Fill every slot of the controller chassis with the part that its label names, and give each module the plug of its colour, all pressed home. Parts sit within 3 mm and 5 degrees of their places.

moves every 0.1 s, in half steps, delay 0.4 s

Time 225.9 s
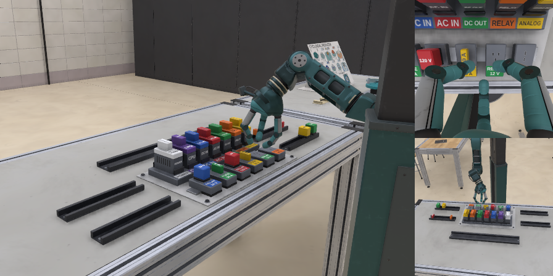C518 R539590526485598514593509535034t500474652i522513652m478513652e613559485

R570500584
R568500585500500500500
R568500585
R570500584
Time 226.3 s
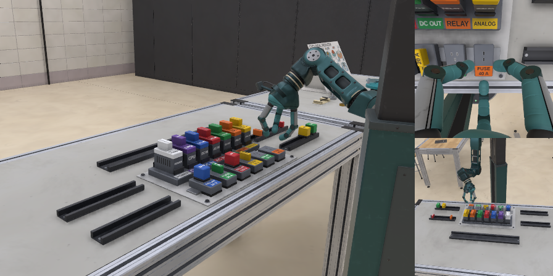C518 R554589543484598514593510535036t500474652i523513652m477513652e614558490

R569502583
R569502583
R569502583
R570502584
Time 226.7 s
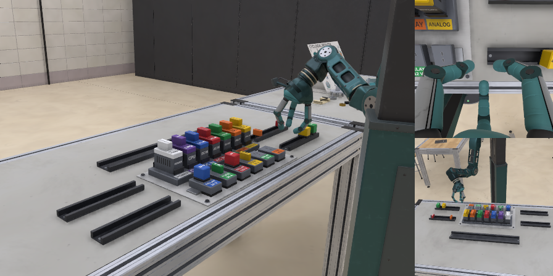C518 R570589563484598514593510535036t500474652i523513652m477513652e615556503

R567504584500502500500
R564508579
R550514559
R534518538
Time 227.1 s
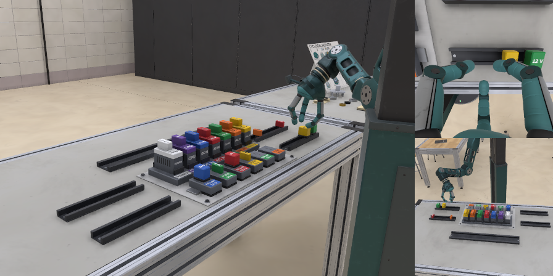C518 R583590578484598514593510536036t500474652i523513652m477513652e617552513

R515514519
R504506507
hold
hold
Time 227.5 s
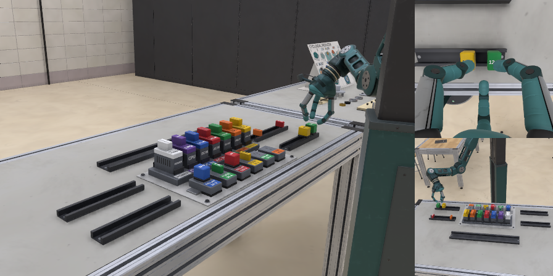C518 R596592595484598513593511535036t500474652i523513652m477513652e622544528

R500516500
R501532502t500502500i498499500m502499500
R501534502t500507500i493496500m507496500
R501526502t500511500i490494500m510494500
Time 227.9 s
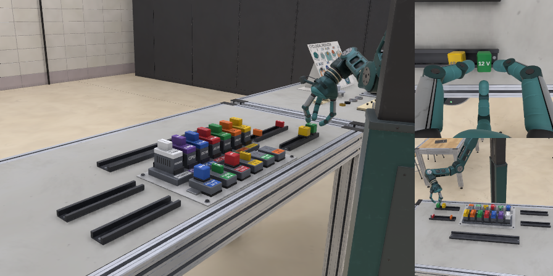C518 R598593596484598514593510535036t500474652i523513652m477513652e623543529

R500516500500498500500t500504500i498499500m503498500
R500510500t500513493i482490489m516491490
R500508500t500527482i465480472m530483474
Rt500536473i457475457m537479462
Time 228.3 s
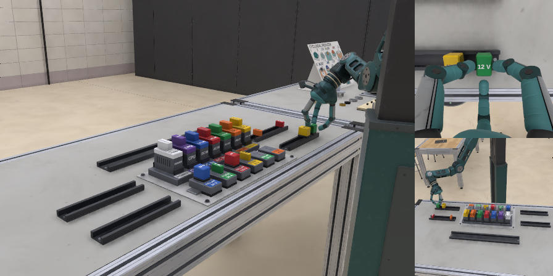C518 R598598596484598514593511535031t500476652i521512652m479512653e623543529

Rt500535475i458476460m533481468
Rm532482470
hold
Rt500533478i460477464m529483473
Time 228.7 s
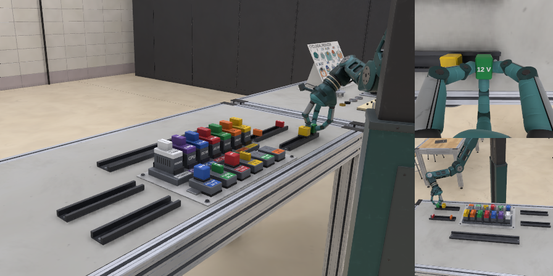C518 R598600597484598514593511536019t500479651i518510651m490506648e623543529

Rt500528483i465479472m524486481
Rt500526484i467480474m523487483
R500498500t500532480i461477466m528484476
R499478498t500535476i459475460m531482471
R497454495t500533478i460476463m529483474
R486428483t500528482i465479471m524486481
R471418466t500525486i469480476m520488486
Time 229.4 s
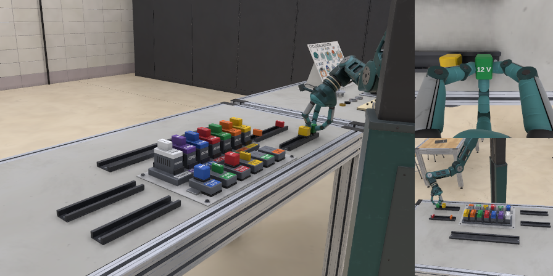C518 R598600597484598514593511536019t500480651i518510651m490506648e623543529

R452434445t500529482i465478470m524486481
R436460426t500532479i462476465m528484476
R429482417t500535475i459475459m531482471
R427494413i459475460m531482472
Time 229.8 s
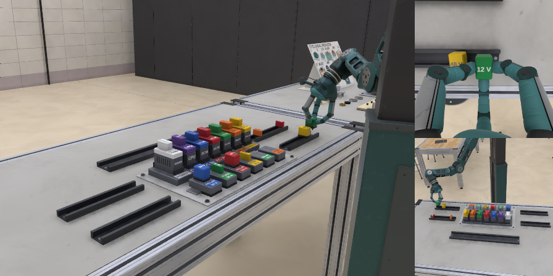C518 R597592595484598514593510535018t500480651i518510651m490506648e622544528

R427500413500502500500i459474460
R427500413t500533478i461475463m529484475
R427500413t500530481i464477468m525486480
R428500415t500525485i469479475m520489486
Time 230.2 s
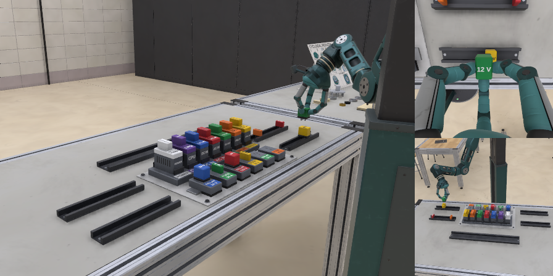C518 R585582581484598514593510535018t500480651i518510651m490506648e617550518

R428502415i469479475
R427502413501500502500i469479475
R427506413i469479475
R428510415i469479475m519489487
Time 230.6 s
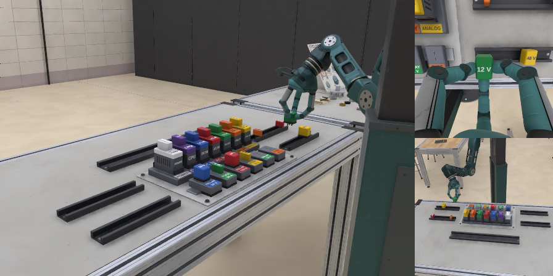C518 R569582563485598514593510535018t500480650i518510651m490506648e613555504

R431522420i469478475
R437532428t501527484i467477472m521488485
R459540450t501531481i464476467m525486480
R481540474t501534477i461474461m529484475
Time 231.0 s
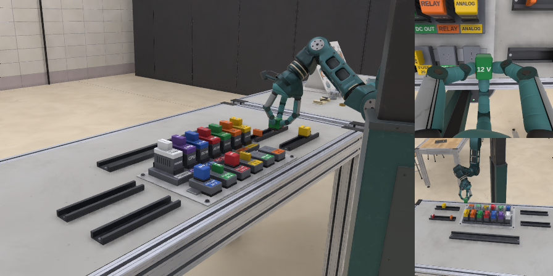C518 R552583543485598515593509534019t500479650i518510651m490506648e612558491

R493526492t501535475i459473458m530483473
R499510498t501531480i463475466m525486480
Rt501526485i469478474m519489487
Rt501525485i469478474m518490488
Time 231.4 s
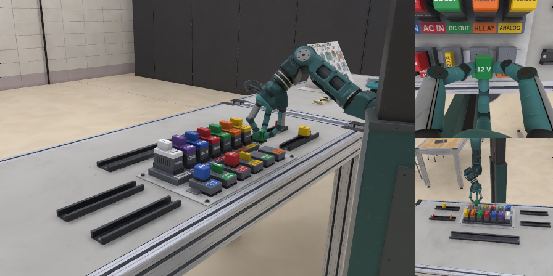C518 R541588530485598515593509534018t500480650i518510651m490506648e612559487

R501500502t501526485i469478474
R501506502501498502500t501526485i469477474
R500514500503498501500t501526485i469477474
R500516500t501526485i469477473
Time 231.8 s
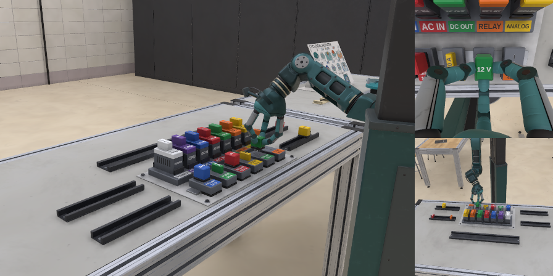C518 R541592529484598515593510535019t500480650i518510651m490506648e613559486

R500514500t501526485i469477473
R498514501t501526485i469477473
R498514501499500498500t501526485i469477473m518490489
R499514503t501529481i465475468m522488484
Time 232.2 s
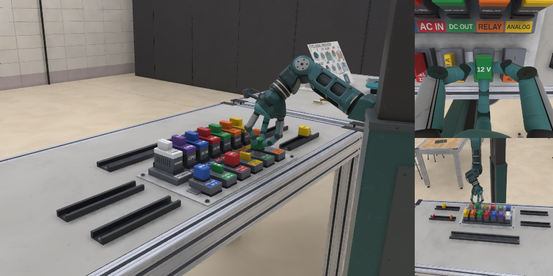C518 R541594529484597516593510535019t500480650i518510651m490506648e614559485

Rt501533478i462474463m525485480
Rt501536475i459473458m529483476
Rt501535475i459472457
Rt501535475i459472457
